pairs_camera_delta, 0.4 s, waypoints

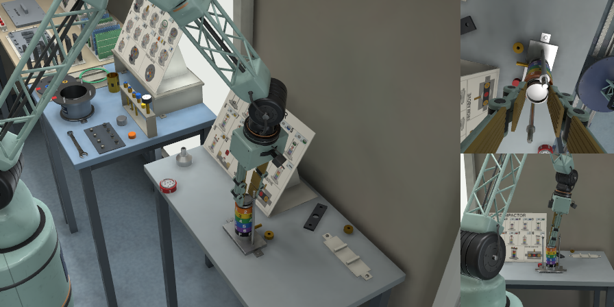R 45 110 1534, -13 68 73, -81 35 -46, 37. Camera 2047, 0 -79 -61

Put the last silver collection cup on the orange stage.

position x=+0 y=+5 z=+4 rotation rx=+0.2 ry=+0.6 rz=-0.2 grip=-3
